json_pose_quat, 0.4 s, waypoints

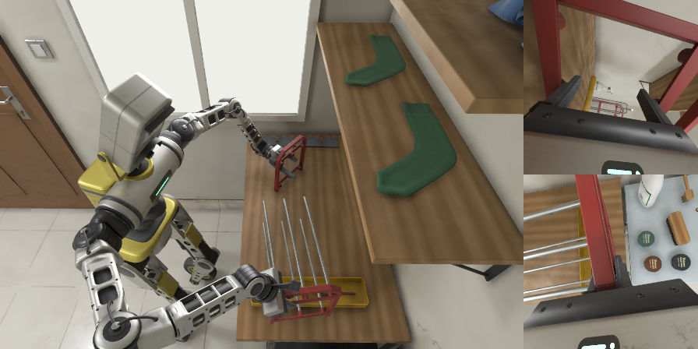R 565 -152 261, 49 22 -84, 42 -91 1, 17. L 427 489 105, 91 -42 0, 1 0 100, 101. Base. Camera 580 -465 1163, -20 62 -76, 95 31 0
{"right": {"position": [0.565, -0.152, 0.261], "rotation": [0.057, -0.936, -0.208, -0.276], "gripper": 0.017}, "left": {"position": [0.427, 0.489, 0.105], "rotation": [0.595, 0.597, 0.382, 0.378], "gripper": 0.101}, "base": [0.000, 0.000, 0.000]}

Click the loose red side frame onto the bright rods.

{"right": {"position": [0.565, -0.153, 0.262], "rotation": [0.062, -0.936, -0.207, -0.277], "gripper": 0.001}, "left": {"position": [0.424, 0.467, 0.135], "rotation": [0.597, 0.597, 0.378, 0.379], "gripper": 0.110}}
